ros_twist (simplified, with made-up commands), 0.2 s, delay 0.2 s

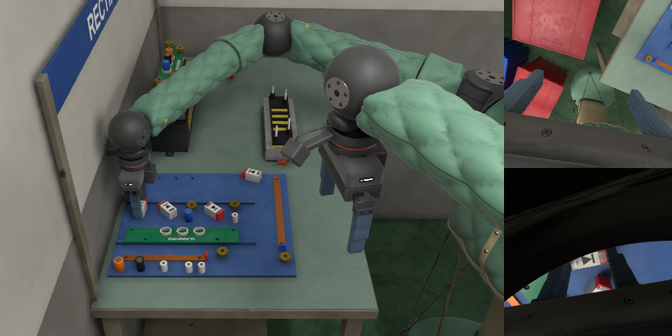R 902 -256 31, 0 0 -100, -26 -97 0, 45. L 607 209 368, 0 0 -100, 0 -100 0, 110. Base. Camera 853 729 876, -17 -77 -61, -98 21 2

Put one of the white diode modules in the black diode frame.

right_twist: {linear: {x: -0.018, y: -0.010, z: 0.124}, angular: {x: 0.00, y: 0.01, z: -0.09}}
right_gripper: {position: 0.035}
left_twist: {linear: {x: 0.000, y: 0.000, z: 0.000}, angular: {x: 0.00, y: 0.00, z: 0.00}}
left_gripper: {position: 0.110}
cmd_vel: {linear: {x: 0.000, y: 0.000}, angular: {z: 0.00}}
